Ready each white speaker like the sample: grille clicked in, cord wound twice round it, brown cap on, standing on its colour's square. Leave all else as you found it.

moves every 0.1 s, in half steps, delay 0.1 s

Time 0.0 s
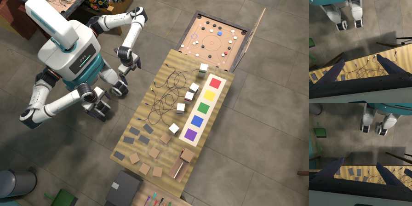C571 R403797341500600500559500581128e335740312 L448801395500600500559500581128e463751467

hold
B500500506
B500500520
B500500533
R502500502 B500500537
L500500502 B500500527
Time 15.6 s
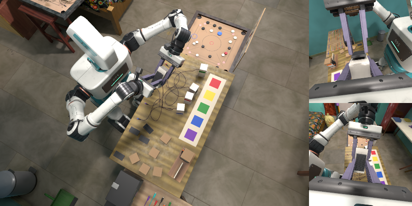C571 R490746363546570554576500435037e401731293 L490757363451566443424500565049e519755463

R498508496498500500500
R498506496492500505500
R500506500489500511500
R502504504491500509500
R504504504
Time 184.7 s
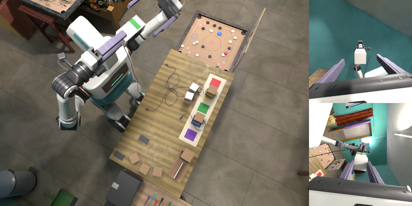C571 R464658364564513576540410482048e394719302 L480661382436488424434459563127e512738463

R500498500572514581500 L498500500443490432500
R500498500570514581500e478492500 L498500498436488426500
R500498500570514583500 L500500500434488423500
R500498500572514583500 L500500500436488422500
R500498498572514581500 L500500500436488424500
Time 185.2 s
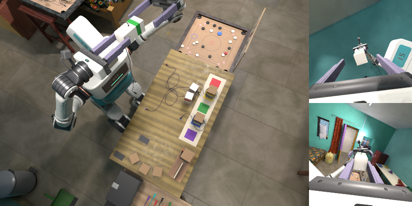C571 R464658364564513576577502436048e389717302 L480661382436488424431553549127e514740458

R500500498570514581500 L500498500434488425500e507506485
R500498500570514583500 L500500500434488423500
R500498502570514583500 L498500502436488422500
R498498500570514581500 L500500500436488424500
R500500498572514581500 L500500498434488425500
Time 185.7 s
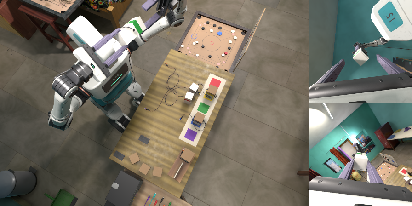C571 R464658364564513576537581455048e386715303 L480661382436488424482598499127e516741454

R500498500572514583500e478490508 L500500498434488423500e505504484
R500498500568514581500 L498500500438488426500
R498498502564512576500 L498500504443488432500
R500500500555510564500 L500500500452490443500
R500500498539508545500 L500500498467494462500
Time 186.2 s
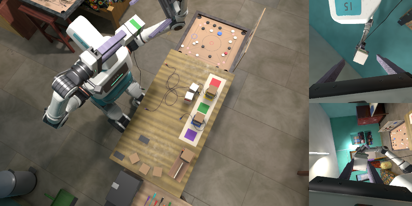C571 R464658364564513576464592515048e381713305 L480661382436487424548571448127e518743449

R500498498524506526500 L498500496482496479500
R498498502511502511500 L489498487493498490500
L480496479
L478496476
L483496481
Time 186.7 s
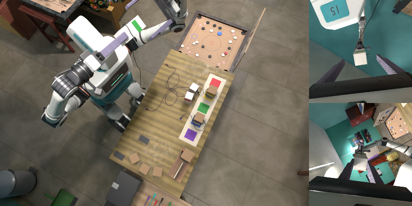C571 R464659364564513576449581529048e380712306 L477661379436488424558557442127e518743445

L491498491
hold
hold
hold
hold
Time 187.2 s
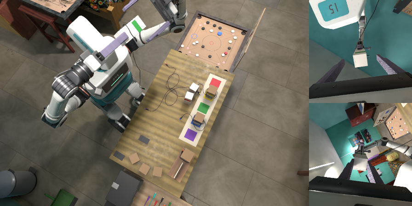C571 R464659364564513576449581529048e380712306 L475660377436488424558557442127e518742444

hold
hold
hold
hold
hold
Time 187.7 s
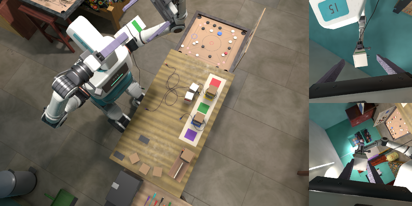C571 R464659364564513576449581529048e380712306 L475660377436488424558557442127e518742444

L500500500500500500460
L500500500500500500460
L500500500500500500460
hold
hold
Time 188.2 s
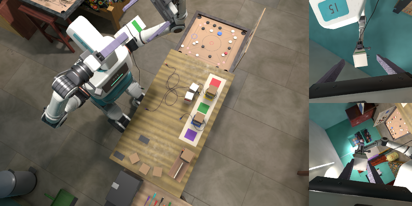C571 R464659364564513576449581529048e380712306 L476660377436488424558557442108e518742444

L500500500500500500460
L500500500500500500460
L500500500500500500460
L500500500500500500460
L500500500500500500460
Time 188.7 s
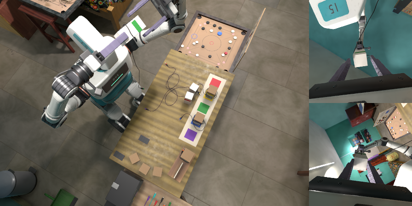C571 R464659364564513576449581529048e380712306 L476660377436488424558557442068e518742444

L500500500500500500460
L500500500500500500490
L500500500500500500490
L498500500500500500490
hold
hold
L500500500
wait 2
R500498500500500498535
hold
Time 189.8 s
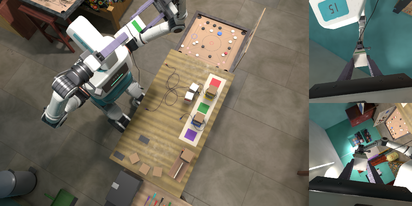C571 R464659364564513576449581529048e380712306 L476660377436488424558557442049e518742444

hold
hold
hold
hold
R500500500502500500540 L500496500500500500500
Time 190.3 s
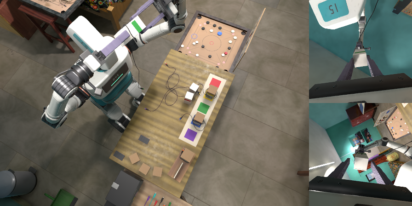C571 R464658364564512576450582529083e380713306 L475661377436488424558557442049e518742444

R500498500504500498540 L500492500502500498500
R500494500508500493523 L500486500506500494500
R500492500511500491500 L498480500511500491500
R498490498513500489500 L498476500513500489500
R498490498513500489500 L500476498511500489500
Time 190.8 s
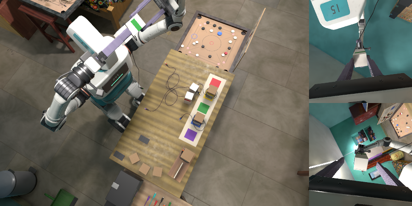C571 R464657364564502577455582536127e378716301 L476657377435499424562557447049e511731441

R500492500509500487500 L500482500512498495500
R500496500497500482500 L500490500515498509500
R500498502480502473500 L502496500522498526500
R502500502459504455500 L502498500538496549500
R502502500443504436500 L500498502553496566500
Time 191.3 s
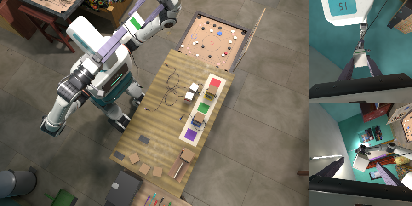C571 R464655364565495576472591530127e377718298 L475655377436506424556572459049e505724439

R500502500436504424500e516510493 L500498502564496576500
R498500500432504419500 L500498500568494581500
R498498500430504417500 L498500500570494583500e499500520
R500500500430506417500 L500498500568494585500
R502500500430506417500 L502498500568494585500
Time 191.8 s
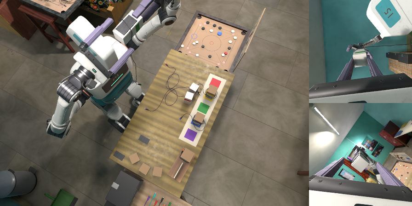C571 R464655363564495577543585469127e382721296 L475655377436506424488598518049e505723442

R500500500430504417500 L500500500570494583500
R500500500430504417500 L500498500570494583500
R500500500430506417500 L500498500568494585500
R500500502430506417500 L500498500568494585500
R500500500430504417500 L500498502570496585500
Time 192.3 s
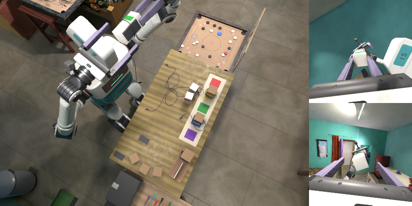C571 R464655363565495576576497435127e389724294 L475655377436505423428531562049e504723446

R500500500430504417500e518508501 L500498500570496585500e491494515
R500500500430506417500 L500500500570494583500
R498500500430506417500 L500498502570494583500
R500500500428504417500 L500498502568494583500
R500500500430504417500 L502498498568494583500
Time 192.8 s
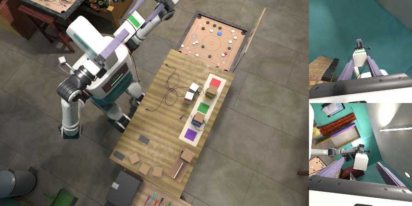C571 R464655364564495576533412466127e394727294 L475655377436505424441434546049e502721449

R500500500430506417500 L500498500570494585500
R500500502430506417500 L498498500570494585500
R500500502430506419500 L498500500568494581500
R500500500434504425500 L502500500564496578500
R500500498443504434500 L500498500557496568500e491492511
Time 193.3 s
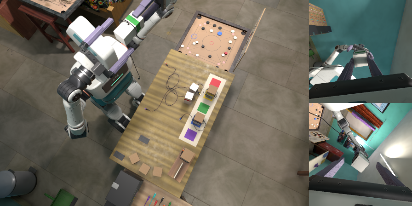C571 R464655364564495576458414530127e400729295 L475655377436505423511402485049e501721452

R500500500460504453500 L500498500542498549500
R498500502476502472500 L498498500524498528500
R500500500489500487500 L500500500509498513500
hold
R500500500
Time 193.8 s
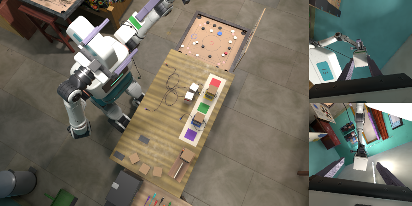C571 R464656363564495577435443551127e403730296 L475655377436505423541418460049e500720454

hold
hold
L500498500
hold
hold
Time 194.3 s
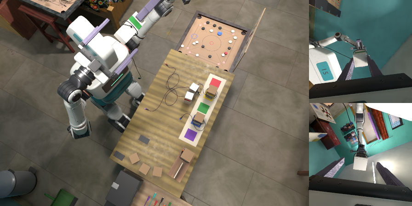C571 R464656364564495577435443550127e403730296 L476655377436505423541418460049e500720454

hold
hold
hold
R500500500500500500460
R500500500500500500460
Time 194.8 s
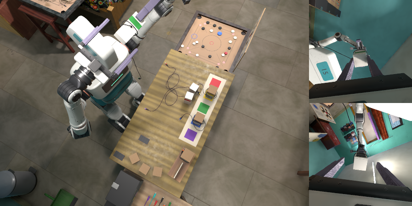C571 R464656364564495577435443550127e403730296 L475655377436505423541418460049e500720454

R500500500500500500460
hold
R500500500500500500460
R500500500500500500460
R500500500500500500460
R500500500500500500460
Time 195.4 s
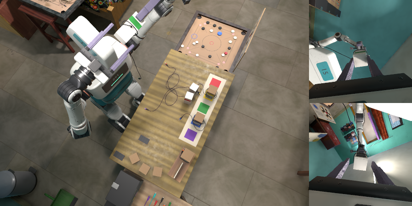C571 R464656363564495577435443550087e403730296 L475655377436505423541418460049e500720454

R500500500500500500460
R498498502500500500490
R498498502500500500490
R498500502500500500490
hold
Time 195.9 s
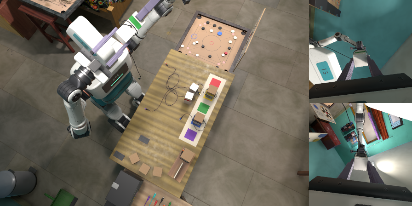C571 R464656364564495576436443551049e403730296 L475655377436505423541418460049e500720454

R500500500
hold
hold
L500500500502500500535
hold
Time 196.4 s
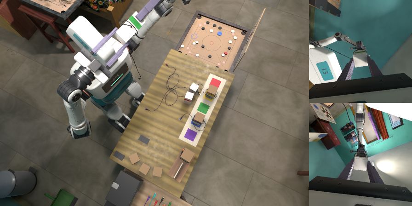C571 R464656363564495576436443551048e403730296 L475655377436505423541418460049e500720454

L500500498500500500500
hold
hold
hold
L498500502500500500540
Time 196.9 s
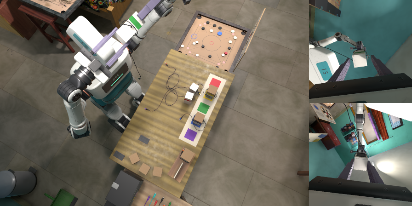C571 R464656364564496577436443551048e403730296 L476655377436505424541418460084e500720453

R500498500500500500500 L500502502498500502540
R500498500496500502500 L500504500496500504522
R500500500494500506500 L500508500492500507500
R500502502493500509500 L500508500490500507500
R500500502490500507500 L500508502490500507500
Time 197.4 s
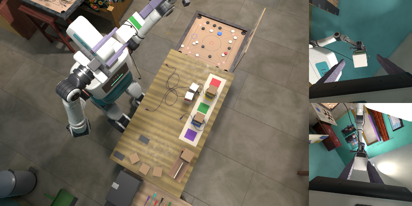C571 R464656363564500577437442552048e402727298 L475655377436500423544418463127e502723456

R500500500492500507500 L500508502490500507500
R500500498503502510500 L500506500488500497500
R500498500513502517500 L500502498483498483500
R500498498531504536500 L498500500469496462500
R498498500546506555500 L498500500452494441500
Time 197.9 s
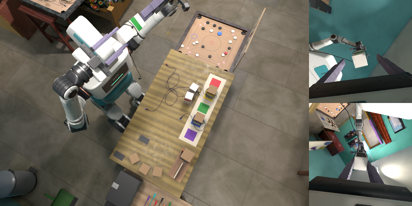C571 R464656364564508576444436553048e401723302 L476657377436492424542413473127e506729461

R500498500559506566500 L500500500439494428500e507506489
R500498500566508573500 L500502500434494421500
R500500498568508577500 L500500500430492417500
R498498500568508579500e480494495 L500500500430492417500
R500498500568508579500 L500500500430492419500
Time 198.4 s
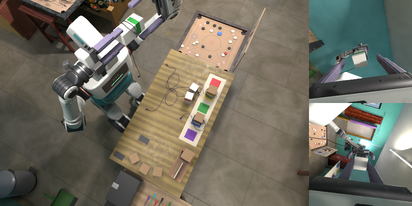C571 R464656363564508576502400508048e399722301 L476657377436493424477407528127e509731457

R500498500568508579500 L500500500430492419500
R500500500570508579500 L500500500434492423500
R500498500570508579500 L500500500439494428500e505504488
R498498500568508577500 L498500498454496445500
R498498500568508577500 L498500500471496466500
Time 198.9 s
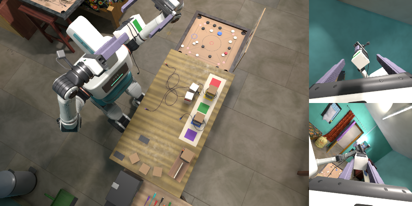C571 R464656364564508577566444450048e394720301 L476657377436493424426479564127e511733453

R500498500568508579500 L500500500487498483500
R502498500568508579500 L500500502496500494500
R500500500568508579500
R498500500568508579500
R498498500568508579500e476490502
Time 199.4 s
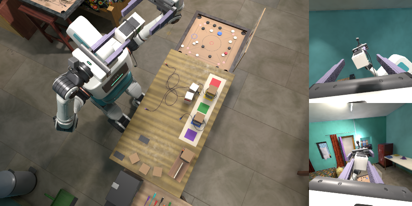C571 R464656364564508577569538439048e391719301 L475657377436493424423500564127e511733452

R500498500568508579500
R500498500568510579500 L500500500
R500498500568510579500
R500500500568508579500
R500500500568508579500
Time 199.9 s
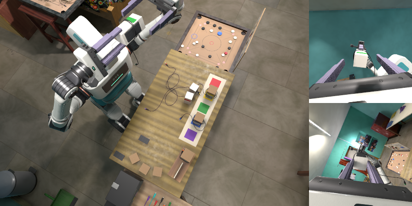C571 R464656364564508576508598483048e385716302 L475657377436493424423500564127e512733452

R500498498568508579500
R500498500568508579500
R500498500568508579500
R500498500568508577500
R500498500564508574500
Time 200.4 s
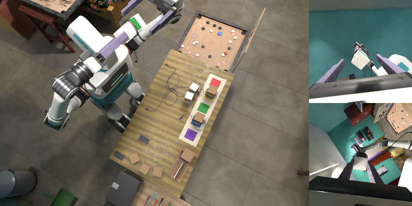C571 R464656364564508577440567543048e382714304 L475657377436493424423500564127e512733452

R498500500557508568500
R498500500544506551500
R500498500528502530500e488496507
R500498500515500515500
hold
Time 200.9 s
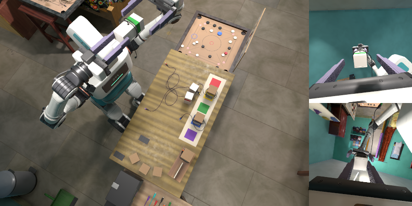C571 R464656364564508577423503564048e378712305 L475657377436493424423500564127e511733452

hold
hold
hold
L498500496496500502500
L491500491490500507500
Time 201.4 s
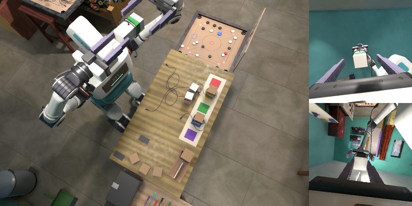C571 R464656364564508577423500564048e378712306 L475657377436493424423500564127e511733452

L487500483485500513500
L482500477479500518500
L478500474476500522500
L476502474474500522500
L476502474474500522500
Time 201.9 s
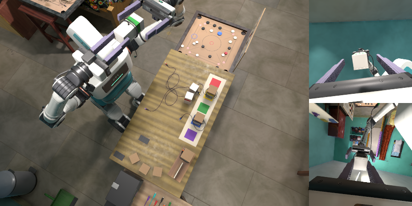C571 R464656364564508577423500564048e378712306 L471657372438473426423500564127e517743455

L478502474476500522500
L480502475475500520500
L485500483481500515500
L491500491489500509500
L496500496494500504500
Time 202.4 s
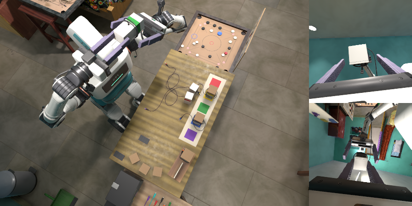C571 R464656363564508577423500564048e378712306 L466658365446446435423500564127e521754451

hold
hold
L500498500500502500460
L500498500500502500460
L500500500500500500460
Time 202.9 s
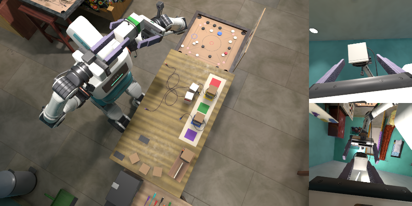C571 R464656364564508577423500564048e378712306 L465658365447443437423500564127e522755449

hold
L500500500500500500460
L500500500500500500460
L500500500500500500460
L500500500500500500460
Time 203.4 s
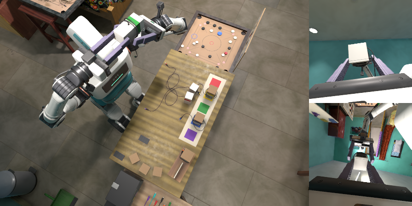C571 R464656364564508577423500564048e378712306 L465658365447443437423500564087e522755449

L500500500500500500460
L500500500500500500490
L500500500500500500490
L500500500500500500490
L500500500500500500490
